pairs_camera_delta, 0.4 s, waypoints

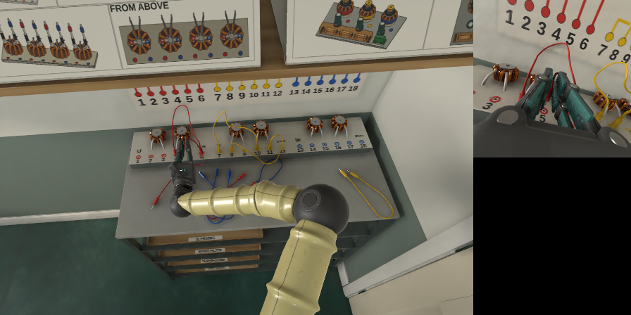R -193 -39 1058, -7 -83 55, 100 -8 0, 10. Base. Camera 965, -3 -54 -84

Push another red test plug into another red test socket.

position x=+0 y=-2 z=+8 rotation rx=-0.1 ry=+0.0 rz=+0.0 grip=-4 | base forward=+0 left=+0 turn_left=+0.0
